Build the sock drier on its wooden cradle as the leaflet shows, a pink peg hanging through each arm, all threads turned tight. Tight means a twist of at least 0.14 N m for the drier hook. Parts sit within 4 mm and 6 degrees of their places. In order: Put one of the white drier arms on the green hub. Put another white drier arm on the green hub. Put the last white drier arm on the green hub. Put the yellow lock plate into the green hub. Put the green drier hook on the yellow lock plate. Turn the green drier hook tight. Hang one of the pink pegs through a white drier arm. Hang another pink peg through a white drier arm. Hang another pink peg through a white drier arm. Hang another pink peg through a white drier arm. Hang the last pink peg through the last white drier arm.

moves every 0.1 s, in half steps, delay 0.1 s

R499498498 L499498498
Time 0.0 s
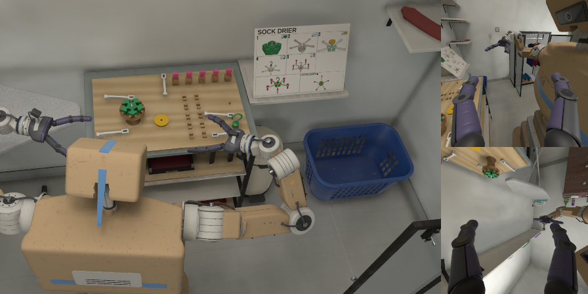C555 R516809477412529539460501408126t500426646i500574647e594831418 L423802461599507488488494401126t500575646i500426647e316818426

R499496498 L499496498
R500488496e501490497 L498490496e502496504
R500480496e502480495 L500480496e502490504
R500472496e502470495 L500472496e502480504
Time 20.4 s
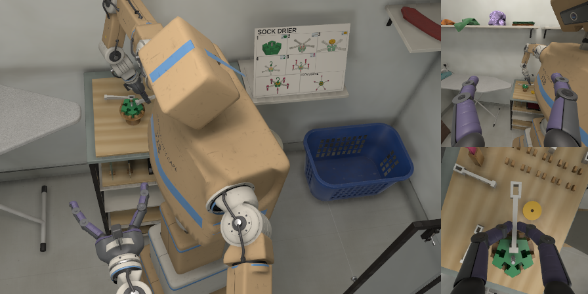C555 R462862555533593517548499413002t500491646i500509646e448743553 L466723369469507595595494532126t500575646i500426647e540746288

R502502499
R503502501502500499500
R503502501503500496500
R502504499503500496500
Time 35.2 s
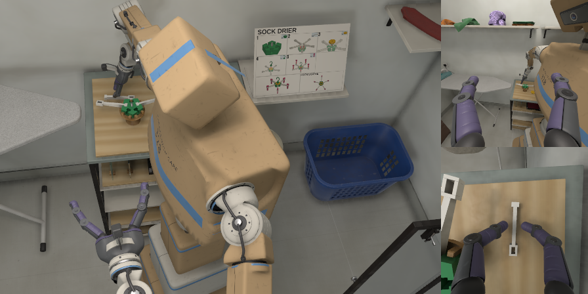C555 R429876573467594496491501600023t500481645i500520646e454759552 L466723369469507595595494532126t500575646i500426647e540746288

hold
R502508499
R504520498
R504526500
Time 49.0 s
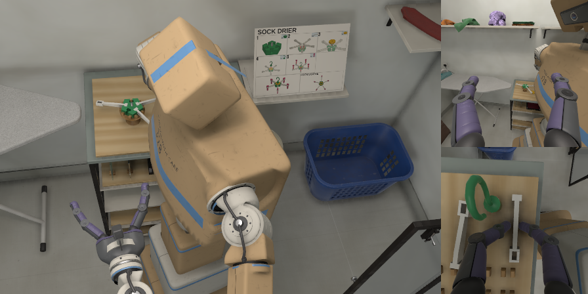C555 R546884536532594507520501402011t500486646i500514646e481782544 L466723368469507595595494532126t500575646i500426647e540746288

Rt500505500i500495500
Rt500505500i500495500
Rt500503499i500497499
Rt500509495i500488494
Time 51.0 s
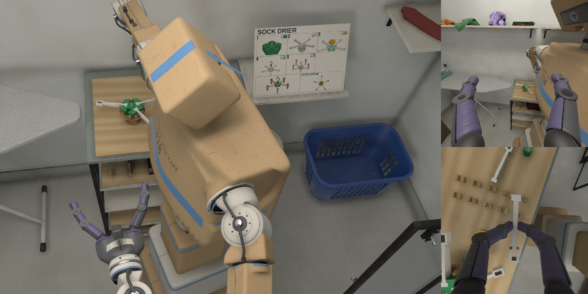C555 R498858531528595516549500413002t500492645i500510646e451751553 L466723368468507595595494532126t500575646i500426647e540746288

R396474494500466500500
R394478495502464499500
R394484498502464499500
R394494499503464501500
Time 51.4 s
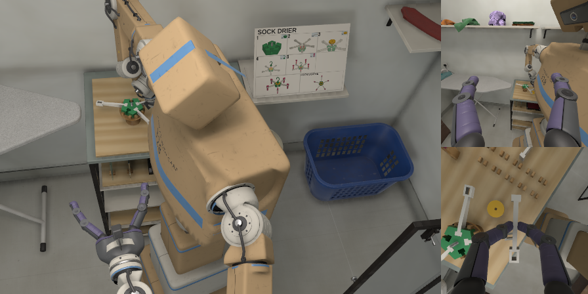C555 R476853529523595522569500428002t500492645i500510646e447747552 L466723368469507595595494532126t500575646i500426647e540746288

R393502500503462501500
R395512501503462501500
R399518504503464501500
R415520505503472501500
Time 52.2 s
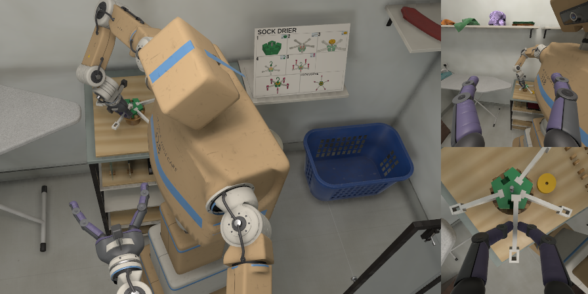C555 R442859530514594530591500458002t500492645i500510646e441755547 L466723368469507595595494532126t500575646i500426647e540746288

Rt500506497i500490496
R503498501
hold
R503498501498500501500
R503502501490502503500
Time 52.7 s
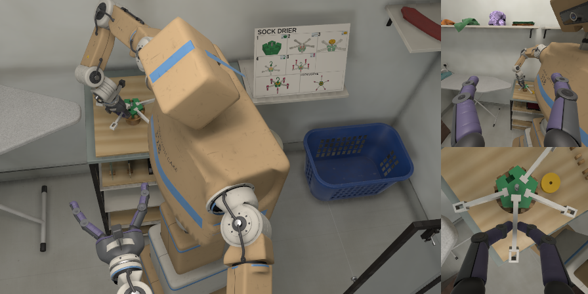C555 R441859531513594530591501459003t500491646i500510646e441755546 L466723368469507595595494532126t500575646i500426647e540746288

R504506503483502506500
R504506503486500507500i500489496
R504504503t500509496i500487494
R503504501496500502500t500507497i500489495
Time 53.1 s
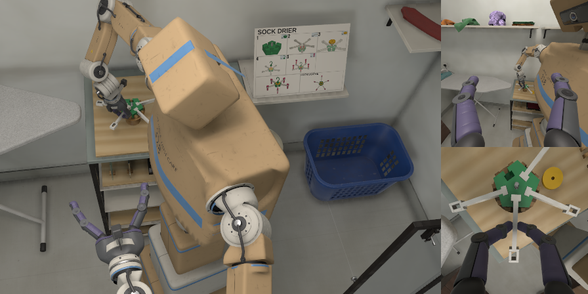C555 R441861531510597523591500458003t500491646i500510646e443751549 L466723368469507595595494532126t500575646i500426647e540746288

R502502499496500502500i500490496
R502502499496500502500
R503502501
R503502501498500501500
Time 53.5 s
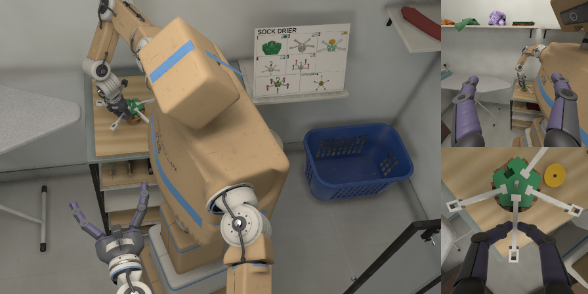C555 R441862531509598520591500458003t500491646i500510646e444750549 L466723368469507595595494532126t500575646i500426647e540746288

R502502499496500502500
R503504501495500503500
R503506501
R503506501
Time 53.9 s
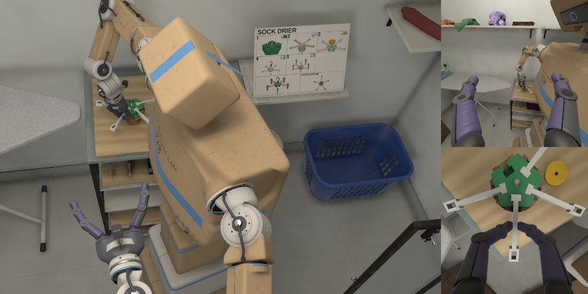C555 R441863531508598518591500459003t500491646i500510646e444750550 L466723368469507595595494532126t500575646i500426647e540746288

R503508501498500501500
R503508501
R503508501
hold
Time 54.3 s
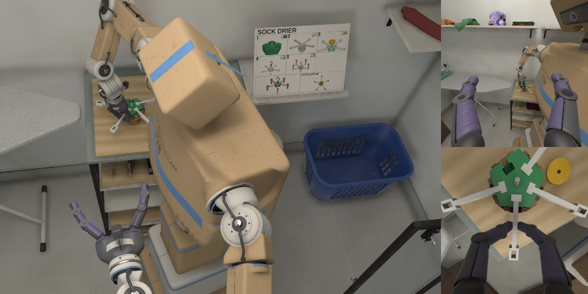C555 R441865531508598517591500459003t500491646i500510646e444751550 L466723368469507595595494532126t500575646i500426647e540746288

R502502499
hold
hold
hold
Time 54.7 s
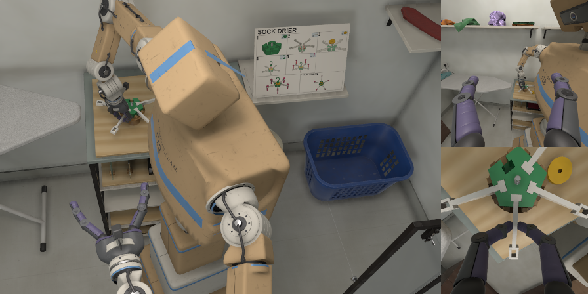C555 R441866531508598517591500458003t500491646i500510646e444751549 L466723368469507595595494532126t500575646i500426647e540746288

hold
hold
R504496498
hold
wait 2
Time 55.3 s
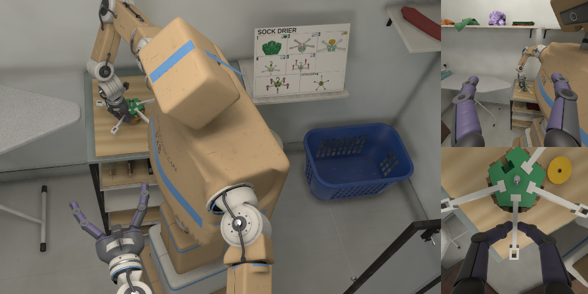C555 R441866531508598517591500459003t500491646i500510646e444751549 L466723368469507595595494532126t500575646i500426647e540746288

Rt500503499i500495498
Rt500499500i500499500
Rt500498500i500502500
Rt500496500i500504500
Rt500492500i500509500
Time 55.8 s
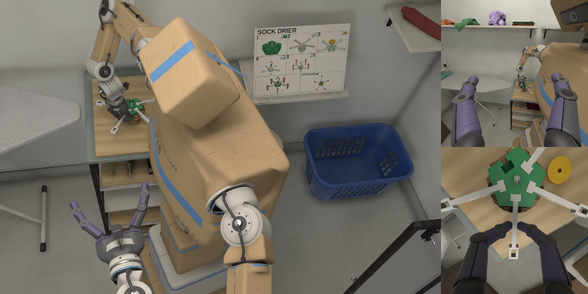C555 R441866531508598517591500458007t500488646i500512646e444751549 L466723368469507595595494532126t500575646i500426647e540746288

Rt500492500i500507500
Rt500495500
hold
R505488502
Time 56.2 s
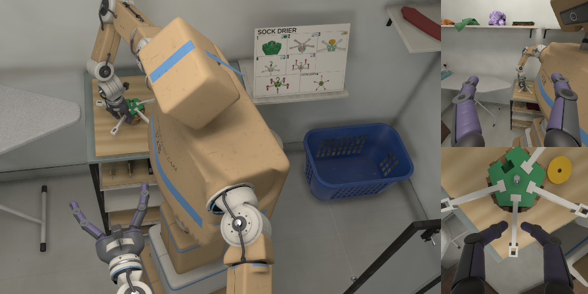C555 R441866531508598517591500458022t500480646i500519646e444751549 L466723368469507595595494532126t500575646i500426647e540746288

R508472503
R525460510502506499500
R550456520502512499500
R575462529504522498500
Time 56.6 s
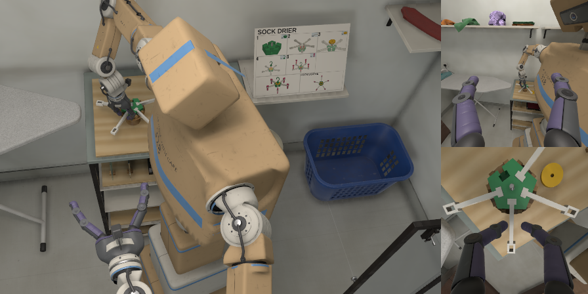C555 R445860532508598517590500456023t500480646i500519646e445747551 L466723368469507595595494532126t500575646i500426647e540746288

R588470532505530497500
R594482531506536495500
R597490532505536493500
R596498530505536493500
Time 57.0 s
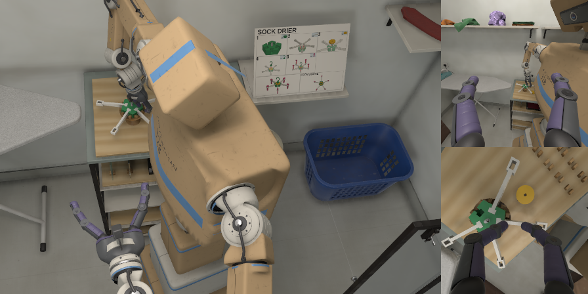C555 R465856539516597519576500435023t500480646i500519646e448738553 L466723368469507595595494532126t500575646i500426647e540746288

R599504528506538495500
R599510528506538495500
R603516531505538493500
R605524530503536492500
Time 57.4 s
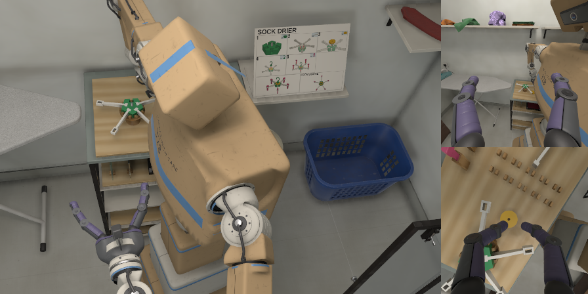C555 R483857545524595518558500419023t500480646i500519646e450739554 L466723368469507595595494532126t500575646i500426647e540746288

R604528528504534494500
R601530528504534494500
R600534526504534494500e520564495
R598538527501534493500
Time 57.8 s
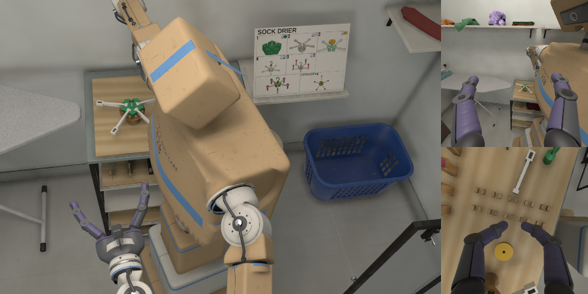C555 R507865551534593512533500406023t500480646i500519646e454752554 L466723368469507595595494532126t500575646i500426647e540746288

R594542527501532493500
R592540528501530493500
R581538522502526495500
R564528520503520496500
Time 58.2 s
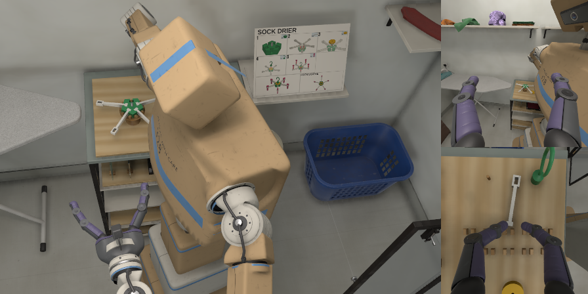C555 R524873556540592505514499401023t500480646i500519646e460763552 L466723368469507595595494532126t500575646i500426647e540746288

R546520515501514497500
R527510509501508497500
R511504504
hold
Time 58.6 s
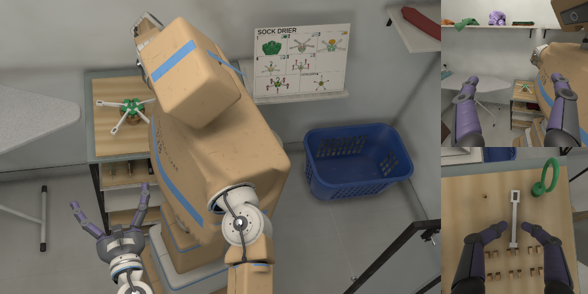C555 R532877558542591502504500400023t500480646i500519646e467770551 L466723368469507595595494532126t500575646i500426647e540746288

hold
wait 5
R498510501
R498520501
R500526500
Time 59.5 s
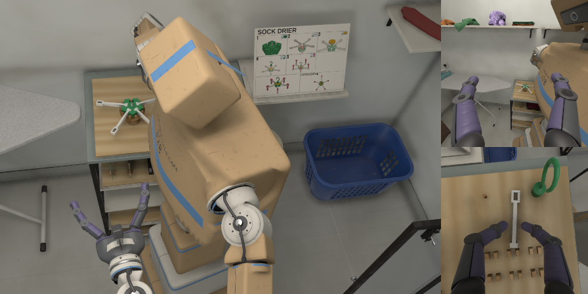C555 R532878559542591502505500400023t500480646i500519646e467771550 L466723368469507595595494532126t500575646i500426647e540746288

R502524499
R500518500
R501514497
R500508500
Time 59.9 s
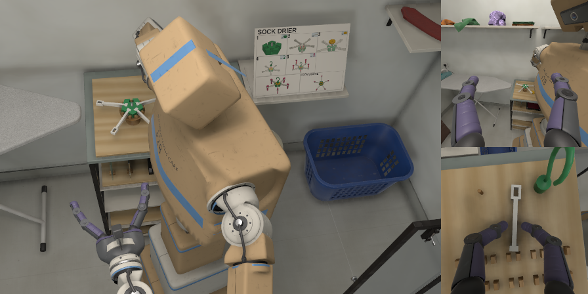C555 R532883559542591502505500400023t500480646i500519646e470775548 L466723368469507595595494532126t500575646i500426647e540746288

hold
hold
R502500499
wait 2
Rt500505500i500496500
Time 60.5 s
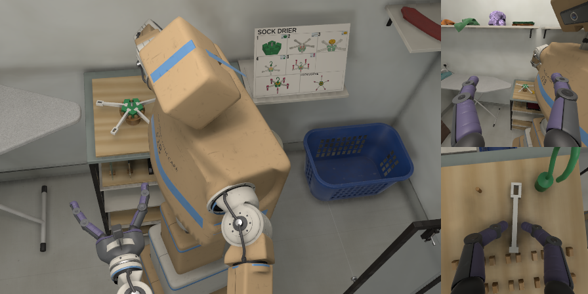C555 R532884559542591502505500400023t500480646i500519646e470776548 L466723368469507595595494532126t500575646i500426647e540746288

hold
Rt500505500i500496500
Rt500505500i500496500
Rt500505500i500496500
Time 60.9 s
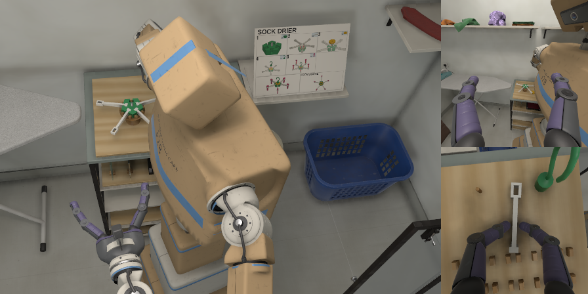C555 R532884559542591502505500400013t500486646i500515646e470776548 L466723368469507595595494532126t500575646i500426647e540746288

Rt500505500i500496500
Rt500505500i500496500
Rt500505500i500496500
Rt500503499i500496499
R502500499t500508496i500487494
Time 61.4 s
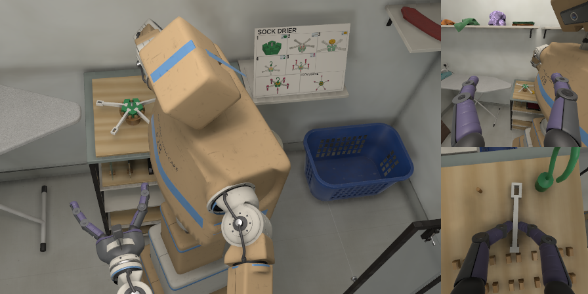C555 R532884559542591502505500400005t500490647i500512647e470776548 L466723368469507595595494532126t500575646i500426647e540746288

Rt500514492i500479489
Rt500513493i500480490
R503496501t500507497i500488495
R503484501500498500500t500505498i500491496
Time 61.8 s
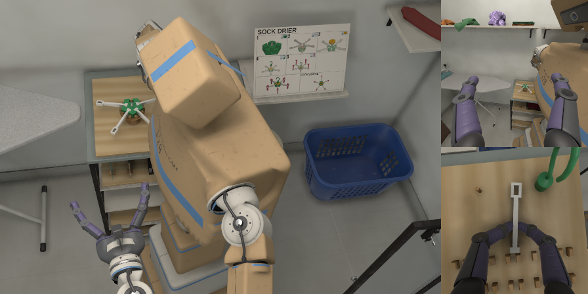C555 R532884558542591502505500400002t500492645i500511646e470776548 L466723368469507595595494532126t500575646i500426647e540746288

R498472501500494500500
R489464501500482500500t500506497
R479460502500472500500
R468456503500464500500
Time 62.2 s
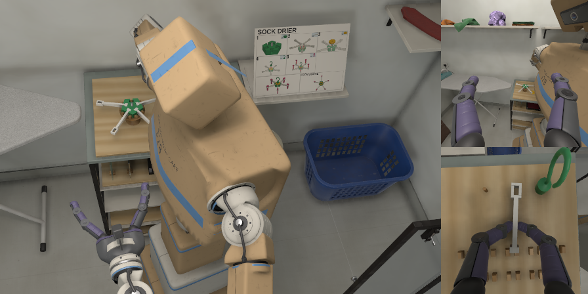C555 R529878559542591507516500401003t500491646i500511646e465770550 L466723368469507595595494532126t500575646i500426647e540746288

R456452502498462501500
R450450503500462500500t500508497i500488495
R445452503500460500500t500510496i500486494
R444456504500460500500t500511495i500484493
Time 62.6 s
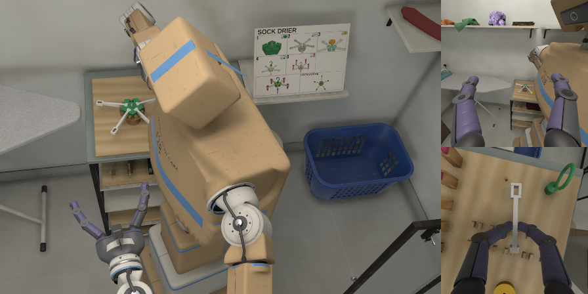C555 R520869560538591517540500408003t500491646i500511646e459763552 L466723368468507595595494532126t500575646i500426647e540746288

R439458504500460500500t500512494i500481491
R439464504500462500500t500514493i500479489
R437466503500462500500i500478489
R433468505500462500500
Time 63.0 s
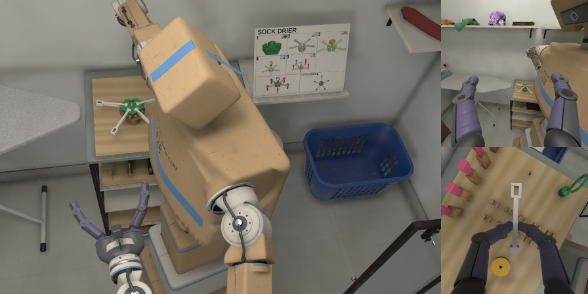C555 R507861561532591527565500424002t500492645i500510646e454752554 L466723368468507595595494532126t500575646i500426647e540746288

R433472505500462500500
R432476503500460500500t500512494i500482491
R430478504500460500500t500510495i500484493
R428482505501460502500t500505497i500491496
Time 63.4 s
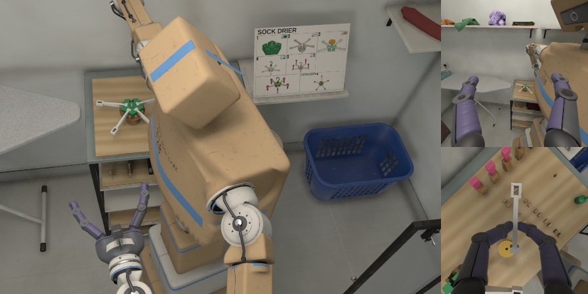C555 R492855561524591535584500445002t500491645i500510646e451743554 L466723368469507595595494532126t500575646i500426647e540746288

R430488504501462502500
R425492502500462500500
R427496501500462500500t500507498
R423500503501460502500
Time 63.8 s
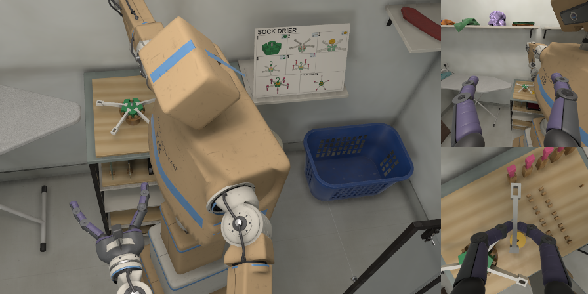C555 R476853562513591540595500470003t500490645i500510646e450737554 L466723368469507595595494532126t500575646i500426647e540746288

R425506502501460502500
R424512500500462500500
R423516498500462500500
R428518498501464502500
